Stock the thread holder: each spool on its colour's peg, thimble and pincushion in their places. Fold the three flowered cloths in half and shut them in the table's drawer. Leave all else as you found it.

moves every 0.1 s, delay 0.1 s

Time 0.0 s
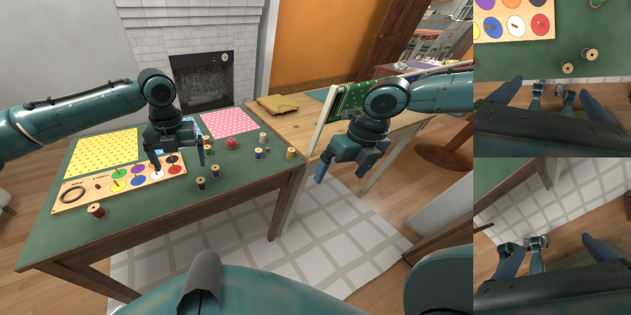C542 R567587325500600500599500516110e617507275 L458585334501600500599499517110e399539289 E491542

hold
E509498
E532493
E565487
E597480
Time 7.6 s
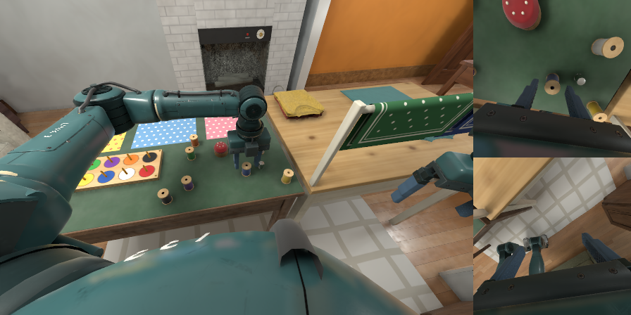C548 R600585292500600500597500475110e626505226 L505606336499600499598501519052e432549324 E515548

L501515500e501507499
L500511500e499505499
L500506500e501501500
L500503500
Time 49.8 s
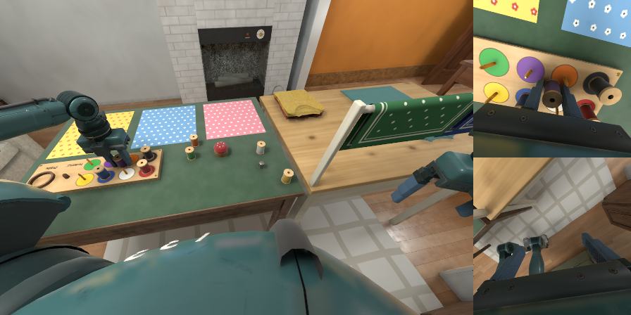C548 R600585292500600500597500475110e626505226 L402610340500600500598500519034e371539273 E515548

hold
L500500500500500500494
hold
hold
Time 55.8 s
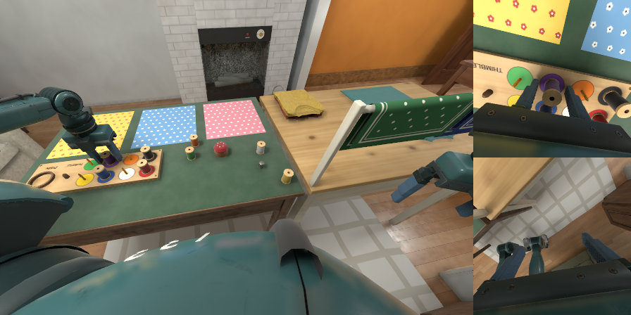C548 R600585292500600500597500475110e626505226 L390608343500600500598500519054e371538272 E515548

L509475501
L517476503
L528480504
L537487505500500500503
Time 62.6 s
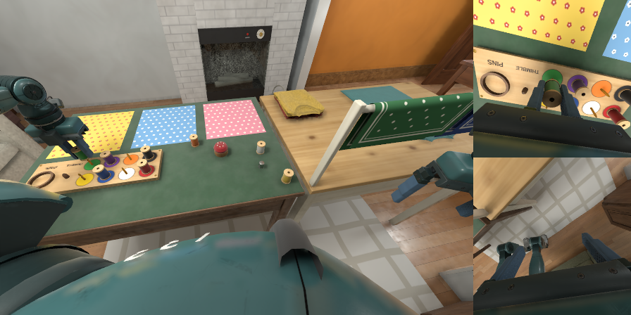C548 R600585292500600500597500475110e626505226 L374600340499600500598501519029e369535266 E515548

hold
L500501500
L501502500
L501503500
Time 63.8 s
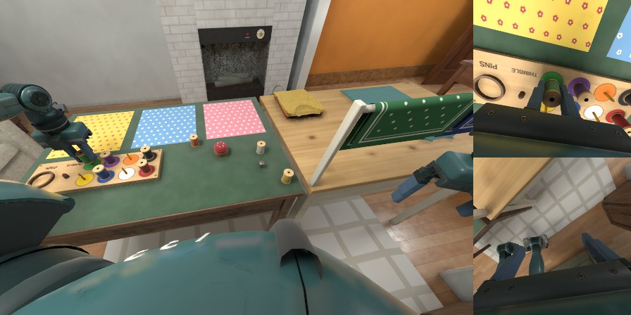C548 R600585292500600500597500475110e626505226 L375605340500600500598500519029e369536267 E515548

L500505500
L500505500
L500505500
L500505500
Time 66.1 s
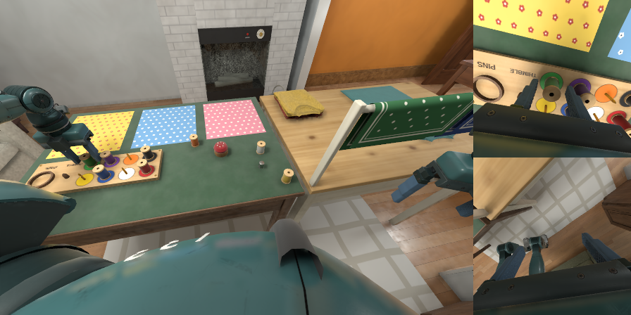C548 R600585292500600500597500475110e626505226 L375605340500600500598500519054e369536267 E515548

L516475506
L527480509
L535486512500500500503
L541493515
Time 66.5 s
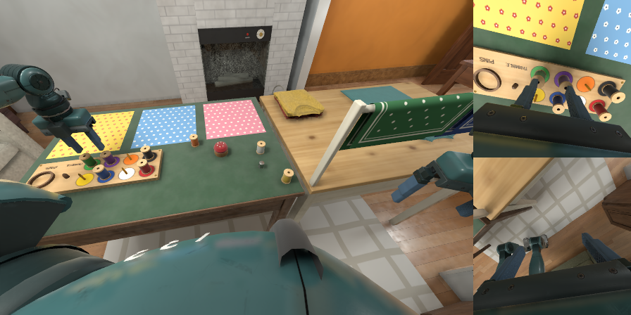C548 R600585292500600500597500475110e626505226 L384595344500600500598500519054e370536269 E515548

L543498515
L545500516e511507529
L545500516e513505530
L545500515e516505531
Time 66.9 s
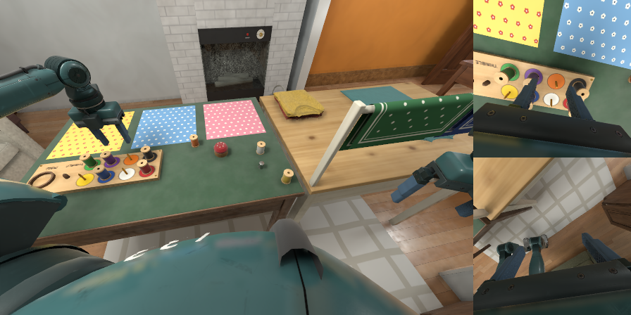C548 R600585292500600500597500475110e626505226 L403594351500600500598500519057e374540280 E515548

L545500515
L545500516500500500500
L545500516
L545499516
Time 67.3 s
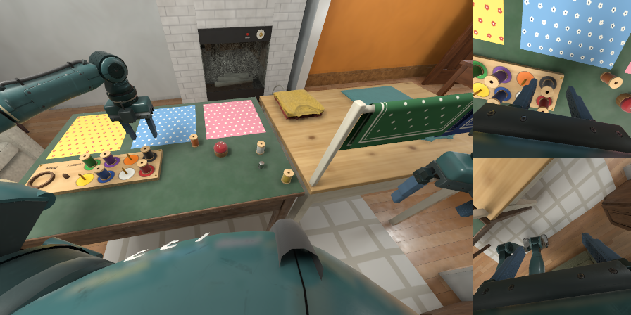C548 R600585292500600500597500475110e626505226 L420594357500600500598500519057e381543293 E515548

L545500516
L545501515
L543504515500500500497
L539509514e528504521
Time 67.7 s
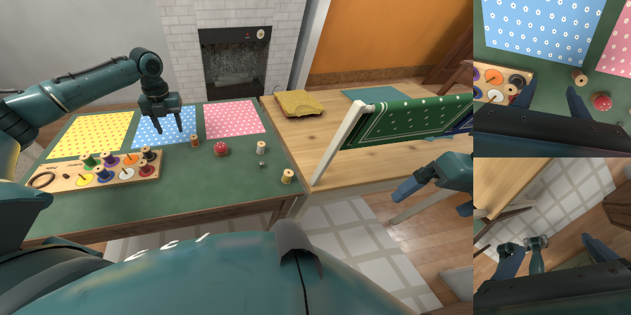C548 R600585292500600500597500475110e626505226 L442594365500600500598500519056e393545306 E515548

L533515511e524505516
L523519508e517506510
L515523505501500500496
L507524503
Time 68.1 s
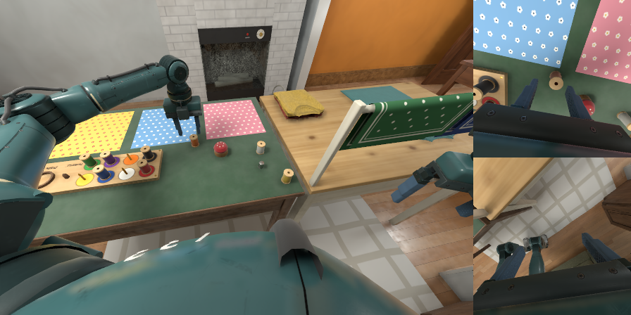C548 R600585292500600500597500475110e626505226 L454600369500600499598500519054e404548314 E515548

L503522501
L500519500
L500516500
L500511500
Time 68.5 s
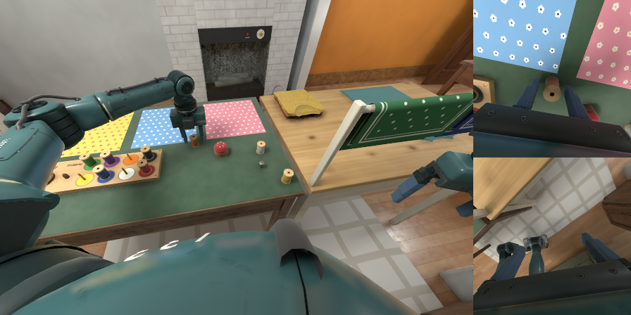C548 R600585292500600500597500475110e626505226 L456611370500600500598500519050e406552315 E515548

L500507500
L500503500
hold
L500500500500500500494
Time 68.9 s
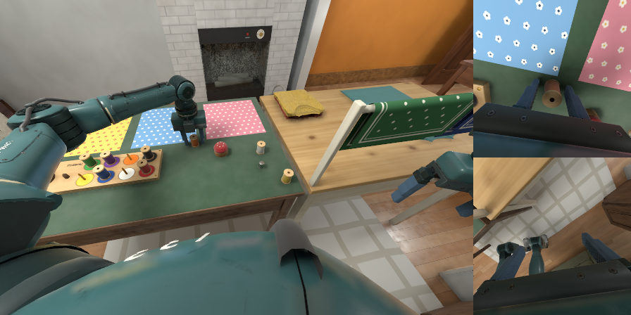C548 R600585292500600500597500475110e626505226 L456613370500600500598500519050e406553314 E515548

hold
hold
L500500500500500500494
hold
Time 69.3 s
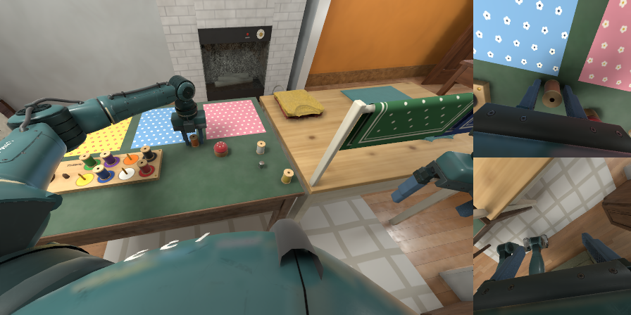C548 R600585292500600500597500475110e626505226 L456613370500600500598500519039e406553314 E515548

L500500500500500500494
hold
L500500500500500500494
hold
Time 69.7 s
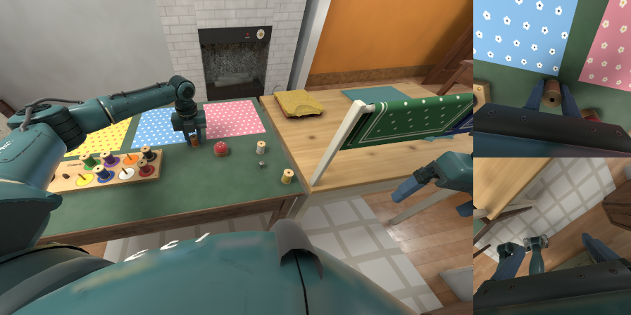C548 R600585292500600500597500475110e626505226 L456613370500600500598500519029e406553314 E515548

L500500500500500500494
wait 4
L500497500
L500493500
L500487500
L500482499
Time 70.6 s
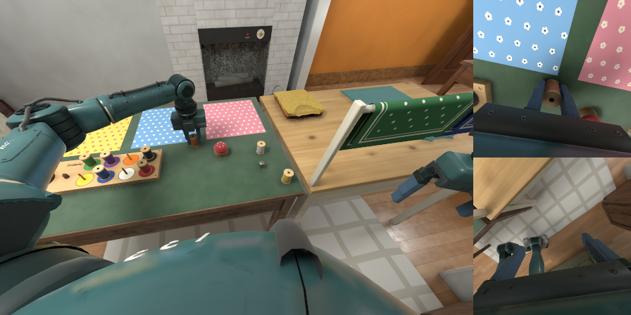C548 R600585292500600500597500475110e626505226 L456612370500600500598500519028e406553314 E515548

L498477499
L494474497
L487475495
L480479492
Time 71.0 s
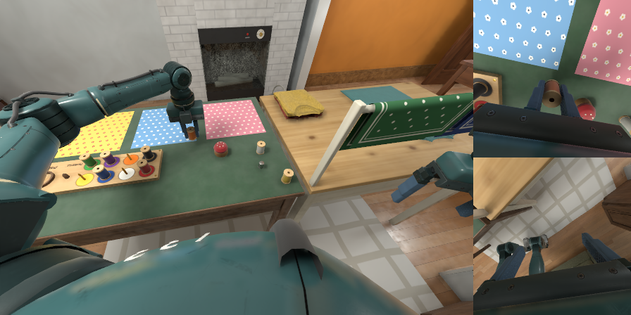C548 R600585292500600500597500475110e626505226 L455602369500600500598500519028e404549314 E515548

L473485488
L468491486
L464496484e472491478
L463499483e472492475
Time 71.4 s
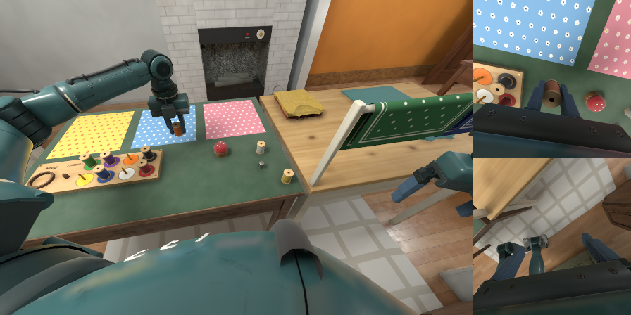C548 R600585292500600500597500475110e626505226 L444595364500600501598500519028e395546308 E515548

L462500483
L463501484
L463501484
L463500484
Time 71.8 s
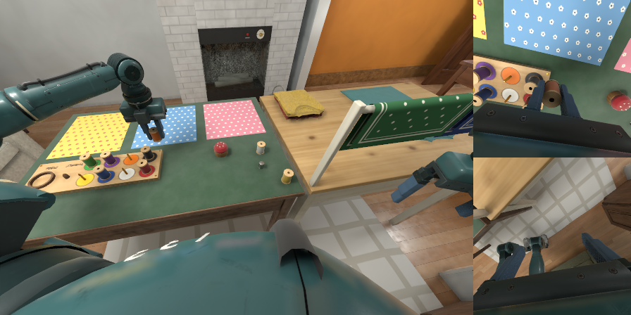C548 R600585292500600500597500475110e626505226 L428595357500600501598500519028e384544296 E515548

L464500485
L466502486
L472505487499500500500
L479507490
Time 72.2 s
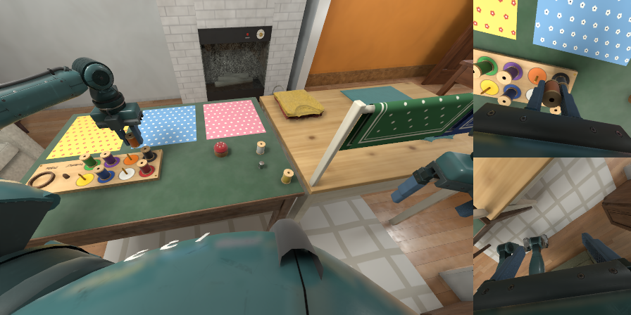C548 R600585292500600500597500475110e626505226 L412596350500600501598500519028e376541284 E515548

L486509494
L493509497
L497507499
L499504500
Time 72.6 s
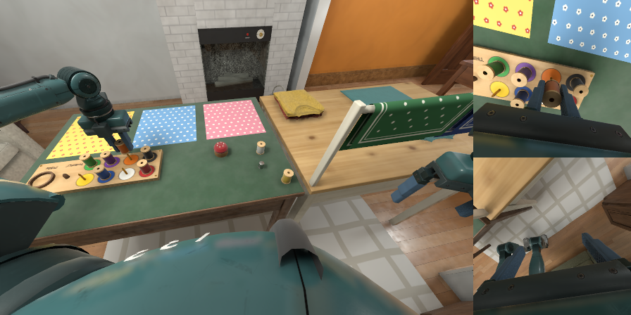C548 R600585292500600500597500475110e626505226 L405599347500600500598500519028e373540279 E515548

L500502500
hold
hold
hold
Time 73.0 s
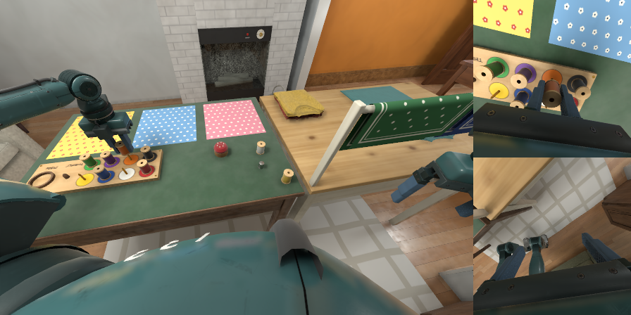C548 R600585292500600500597500475110e626505226 L405600347500600500598500519028e373540279 E515548

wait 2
L500501501
L500502501
L500504500
L500505500
L500505500
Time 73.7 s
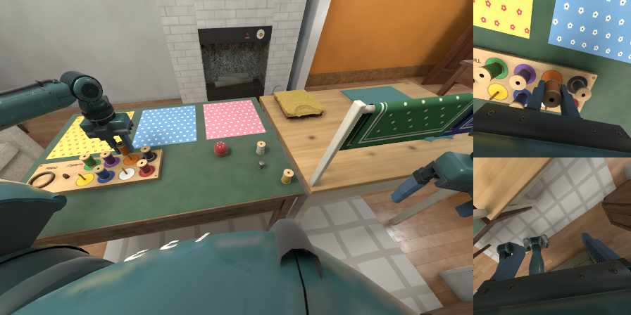C548 R600585292500600500597500475110e626505226 L405602347500600500598500519028e373540279 E515548

L500505500
L500505500
L500505500
L500505500
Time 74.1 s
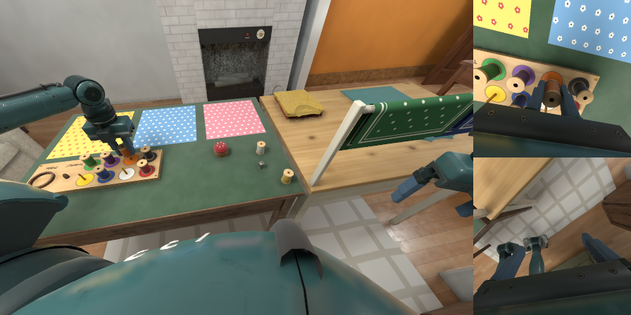C548 R600585292500600500597500475110e626505226 L405604347500600500598500519028e373541280 E515548

L500505500
L500506500
L500506500
L500505500
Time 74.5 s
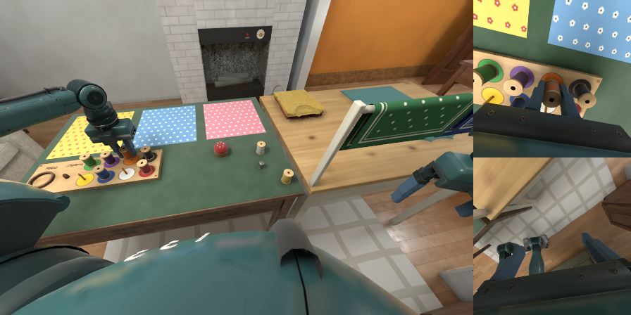C548 R600585292500600500597500475110e626505226 L405606347500600500598500519028e374541280 E515548

L500505500
L500505500
L500504500
L500503500
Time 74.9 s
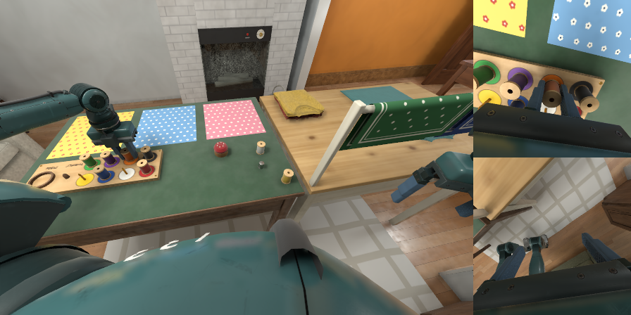C548 R600585292500600500597500475110e626505226 L405609347500600500598500519028e374542280 E515548

L500503500
hold
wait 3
L500501500500500499522
hold
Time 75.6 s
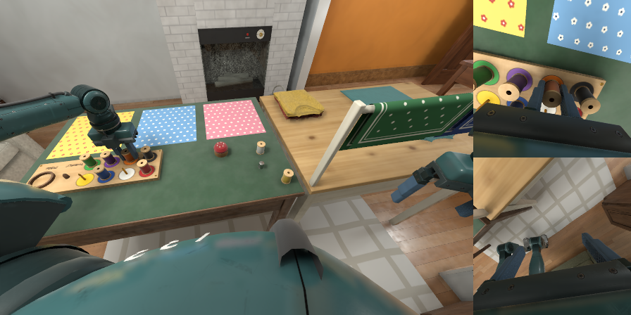C548 R600585292500600500597500475110e626505226 L405609347500600500598500519028e374542280 E515548

L500501500500500500500
L500500500
hold
hold
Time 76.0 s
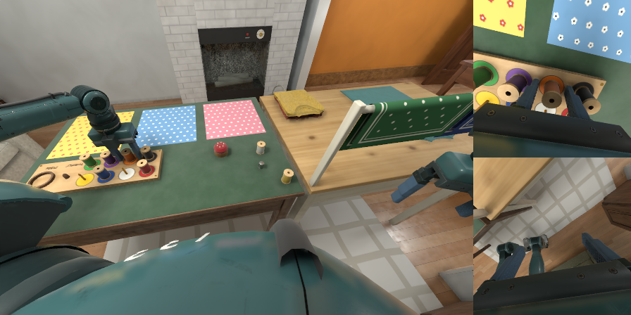C548 R600585292500600500597500475110e626505226 L405610347500600500598500519050e374542280 E515548

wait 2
L500496500
L500491500500500500504
L501484500
L504478501
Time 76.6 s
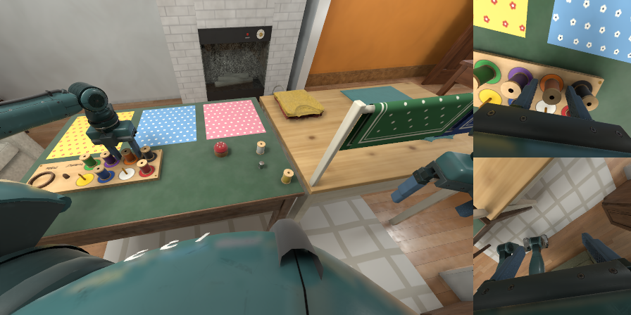C548 R600585292500600500597500475110e626505226 L405607347500600500598500519054e374541280 E515548

L511475502
L520475502
L531481503
L540488505
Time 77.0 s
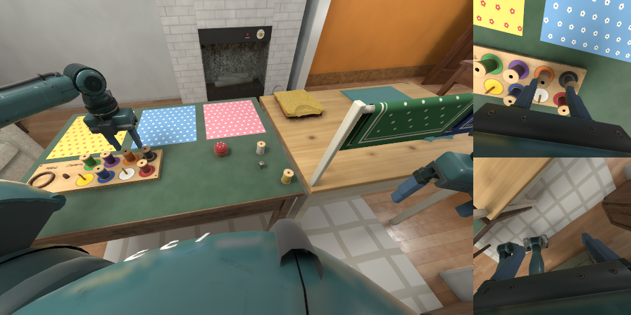C548 R600585292500600500597500475110e626505226 L411596348500600500598500519054e374541281 E515548

L546494506e517504529
L548498505e519503529
L549499505
L549500505
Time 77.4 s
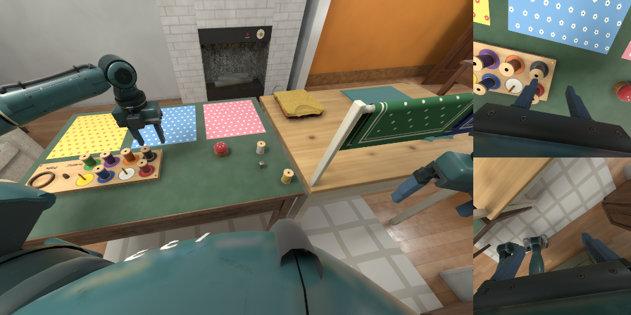C548 R600585292500600500597500475110e626505226 L432594350500600500598500519054e381543293 E515548

L550500506
L549500506
L549500505
L550500505
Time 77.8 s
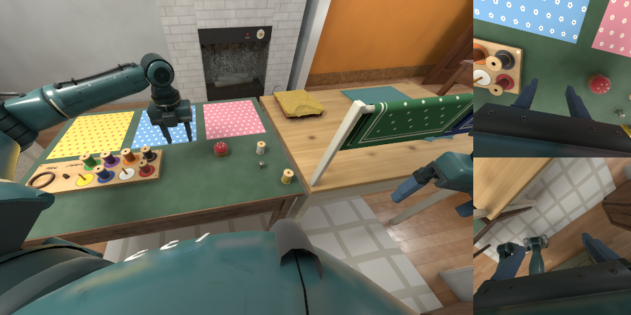C548 R600585292500600500597500475110e626505226 L454594353500600500598500519054e393546306 E515548

L550500506e537500525
L549500506
L548499505501500500500
L549500505
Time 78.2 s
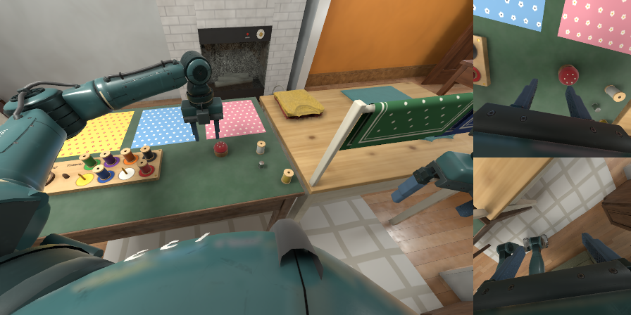C548 R600585292500600500597500475110e626505226 L476594356500600500598500519054e409547317 E515548

L550500505
L549500506
L548501506
L547502505
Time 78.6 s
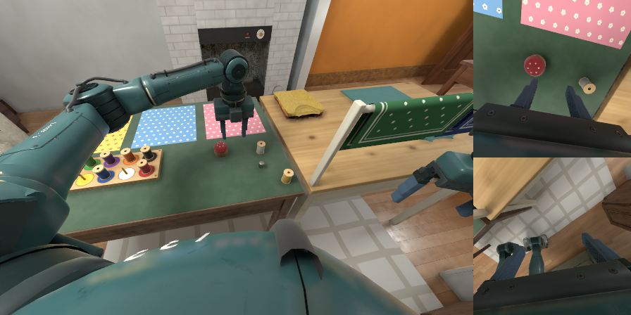C548 R600585292500600500597500475110e626505226 L497594358500600500598500519054e429547324 E515548

L544507505e543498503
L539513505501501500497
L529519503
L519524502
